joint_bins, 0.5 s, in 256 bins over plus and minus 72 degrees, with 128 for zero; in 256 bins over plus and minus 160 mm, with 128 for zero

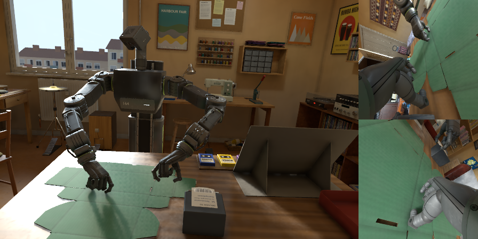R joints 73 7 -85 41 100 -47 -56, 662 2 1, 16 -4 -99, 25 97 0, 30, tips 12 10 91, 13 69 91, 5 37 62, -9 33 55, -18 33 50. L joints 74 48 -84 68 113 -38 -71, 670 249 71, 40 2 -92, -37 92 -14, 29, tips 13 -11 91, 13 -69 91, 5 -37 62, -8 -34 55, -18 -33 50. Torso joints 654. Base. Camera 1424 346 494, -96 -8 -25, -10 99 6

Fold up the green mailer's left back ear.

130 130 126 132 128 128 131 97 128 128 128 128 128 128 128 128 128 128 128 128 128 128 128 123 126 130 124 130 130 122 94 128 128 128 128 128 128 128 128 128 128 128 128 128 128 128 128 128 128 128
